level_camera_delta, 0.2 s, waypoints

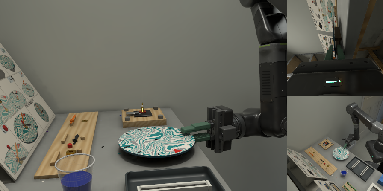R 99 251 639, -93 0 -36, 0 100 0, 14. Camera 275, -1 23 97, 100 3 0

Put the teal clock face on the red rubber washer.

R500500500500500500486
